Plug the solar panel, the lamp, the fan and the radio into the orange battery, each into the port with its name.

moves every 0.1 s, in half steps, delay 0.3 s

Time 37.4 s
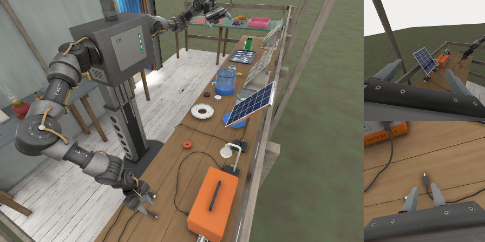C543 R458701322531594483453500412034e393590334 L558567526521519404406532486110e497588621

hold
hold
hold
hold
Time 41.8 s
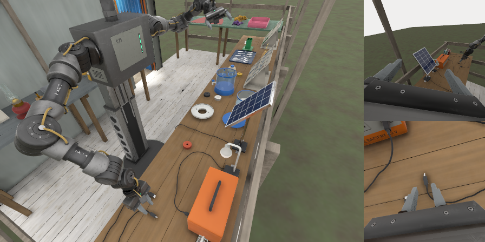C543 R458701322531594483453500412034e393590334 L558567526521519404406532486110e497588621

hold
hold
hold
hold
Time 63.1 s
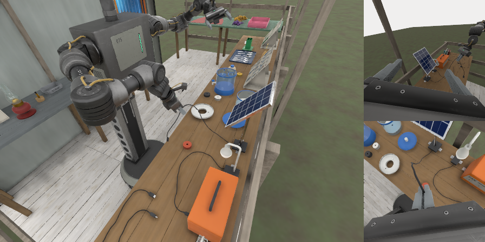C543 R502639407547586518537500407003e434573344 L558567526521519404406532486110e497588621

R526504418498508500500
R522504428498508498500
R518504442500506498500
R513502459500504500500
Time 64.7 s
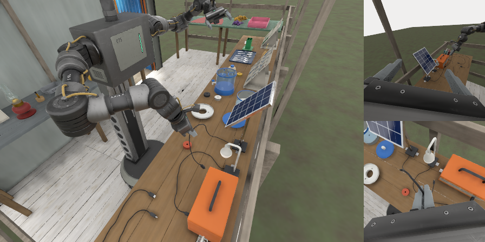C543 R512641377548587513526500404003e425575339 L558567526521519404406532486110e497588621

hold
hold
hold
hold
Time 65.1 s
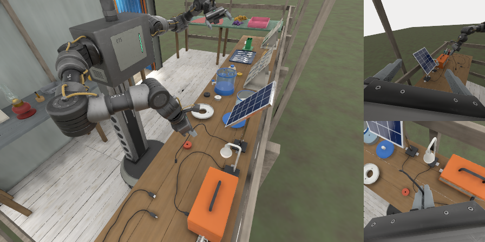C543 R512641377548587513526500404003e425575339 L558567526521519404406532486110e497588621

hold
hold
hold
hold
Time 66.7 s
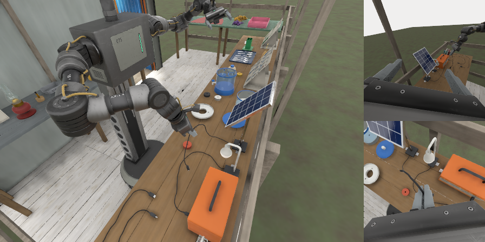C543 R512641377548587513526500404003e425575339 L558567526521519404406532486110e497588621

hold
hold
hold
hold
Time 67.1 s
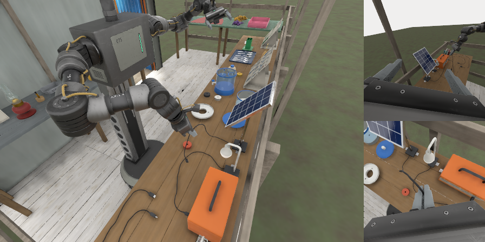C543 R512641377548587513526500404003e425575339 L558567526521519404406532486110e497588621

hold
hold
hold
hold
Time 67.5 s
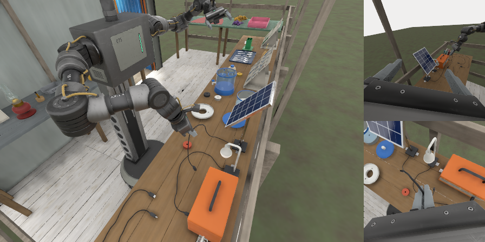C543 R512641377548587513526500404003e425575339 L558567526521519404406532486110e497588621

hold
hold
hold
hold
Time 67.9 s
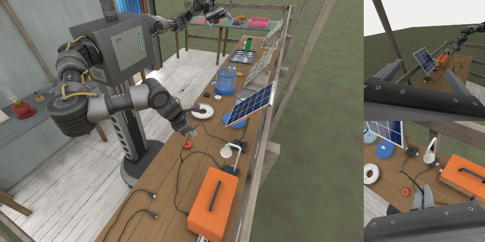C543 R512641377548587513526500404003e425575339 L558567526521519404406532486110e497588621

hold
hold
hold
hold
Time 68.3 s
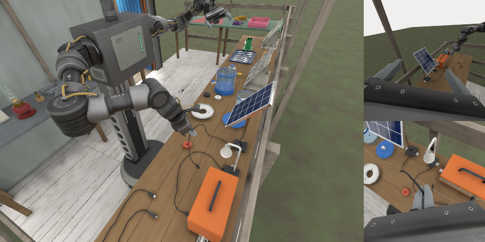C543 R512641377548587513526500404003e425575339 L558567526521519404406532486110e497588621

hold
hold
hold
hold
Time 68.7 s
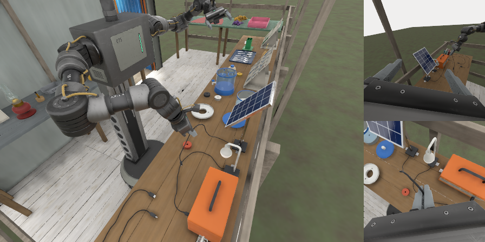C543 R512641377548587513526500404003e425575339 L558567526521519404406532486110e497588621

hold
hold
hold
hold
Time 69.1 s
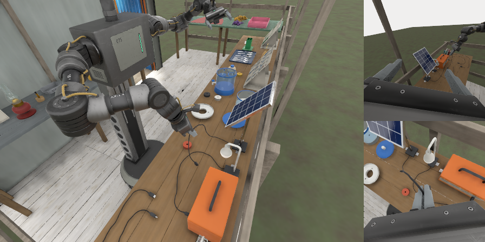C543 R512641377548587513526500404003e425575339 L558567526521519404406532486110e497588621

hold
hold
hold
hold
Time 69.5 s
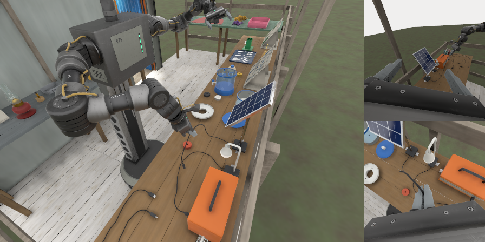C543 R512641377548587513526500404003e425575339 L558567526521519404406532486110e497588621

hold
hold
hold
hold
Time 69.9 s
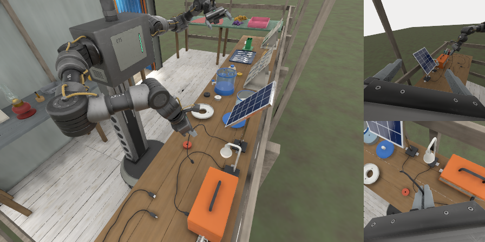C543 R512641377548587513526500404003e425575339 L558567526521519404406532486110e497588621

hold
hold
hold
hold
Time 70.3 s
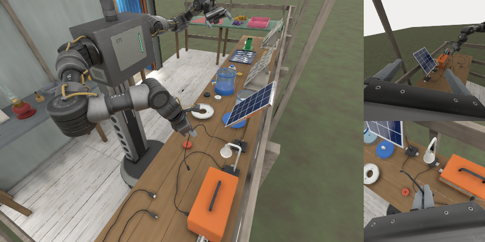C543 R512641377548587513526500404003e425575339 L558567526521519404406532486110e497588621

hold
hold
hold
hold
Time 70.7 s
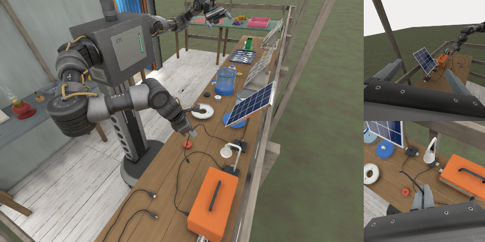C543 R512641377548587513526500404003e425575339 L558567526521519404406532486110e497588621

hold
hold
hold
hold
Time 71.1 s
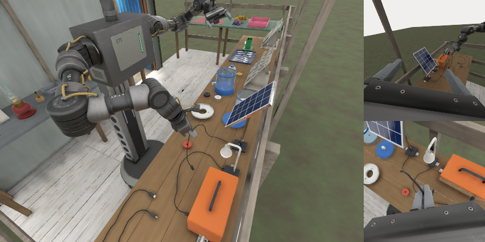C543 R512641377548587513526500404003e425575339 L558567526521519404406532486110e497588621

hold
hold
hold
hold
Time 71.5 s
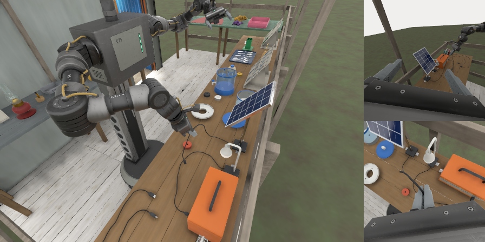C543 R512641377548587513526500404003e425575339 L558567526521519404406532486110e497588621

hold
hold
hold
hold
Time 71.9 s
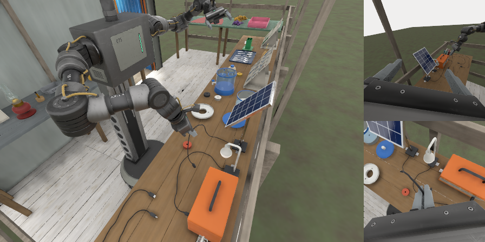C543 R512641377548587513526500404003e425575339 L558567526521519404406532486110e497588621

hold
hold
hold
hold
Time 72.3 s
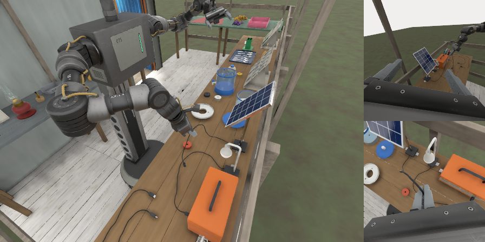C543 R512641377548587513526500404003e425575339 L558567526521519404406532486110e497588621

R494516498
R490534497
R484546497
R480548498
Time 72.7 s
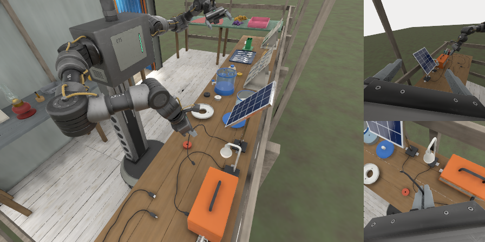C543 R512641377548587513526500404003e425575339 L558567526521519404406532486110e497588621

R470552500498498502500
R462558503498496504500
R456558507498494504500
R452556508498494504500
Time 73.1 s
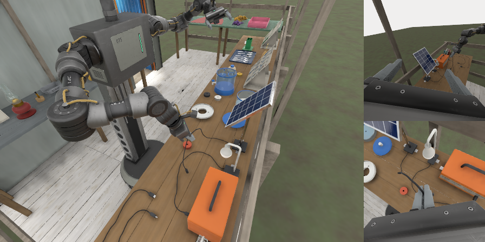C543 R509650376548587513527500404003e421582338 L558567526521519404406532486110e497588621

R451556510498494506500
R451556512498496506500e480520498
R449558516498494506500
R449556520498490506500
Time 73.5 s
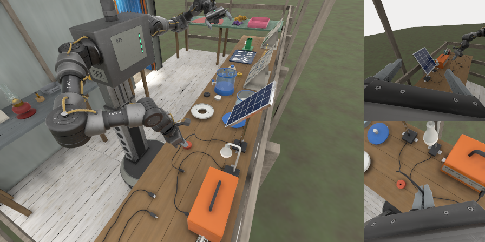C543 R500662378545588514530500405003e416588338 L558567526520519404406532486110e497588621

R448558524498488506500
R448558526496488506500
R448560530496486506500
R450560534498486506500
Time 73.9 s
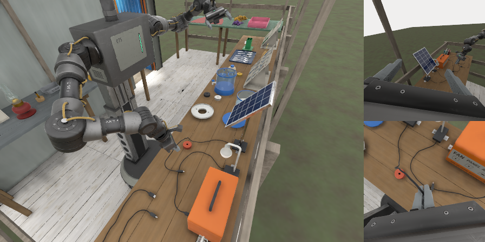C543 R489674381540590515536500407003e412593338 L558567526521519404406532486110e497588621

R457560537498486506500
R467560543496484506500
R481558546496484506500e528532520
R496552548496484504500 L500500500
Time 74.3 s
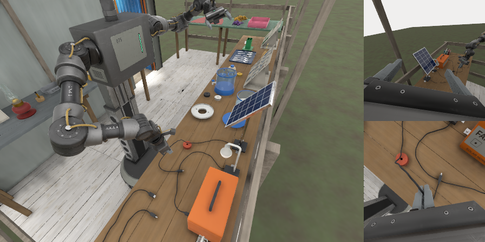C543 R479687388534592517544500410003e410600339 L558567526521519404406532486110e497588621

R506548550496482502500
R512544549498482502500
R516542549498484504500
R516538547498486504500
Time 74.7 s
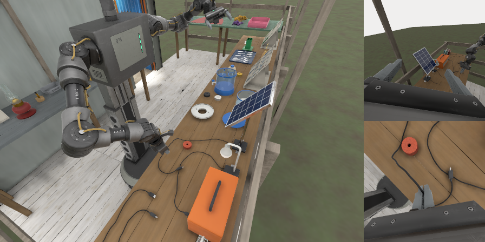C543 R476698397529594518555500416003e417608344 L558567526521519404406532486110e497588621

R513530537498488502500
R508522525498492500500
R503510514
hold
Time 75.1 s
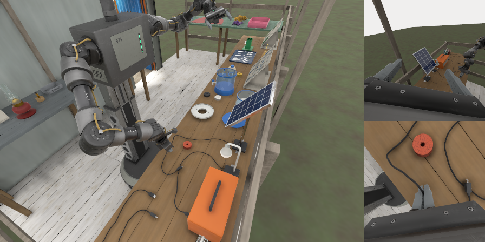C543 R479707407524595520564500423003e425614351 L558567526521519404406532486110e497588621

R500500500
hold
hold
hold
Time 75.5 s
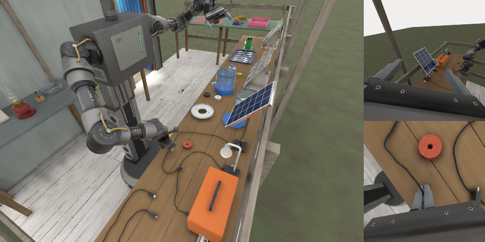C543 R479709410524595520566499425003e427615353 L558567526521519404406532486110e497588621

R500500500500500500532
hold
hold
hold
hold
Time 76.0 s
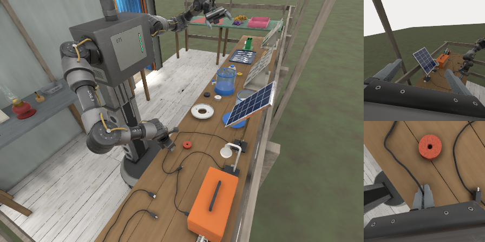C543 R480709410524595520566500425015e427615353 L558567526521519404406532486110e497588621

hold
R498496498
R496484496
R491466493
R487448489e496464476
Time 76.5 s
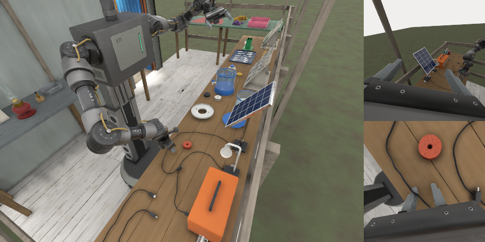C543 R480709410524595520566500425035e427615353 L558567526521519404406532486110e497588621

R487438483e494454472
R492442469500504500500
R500454454502508500500
R513480439502516500500
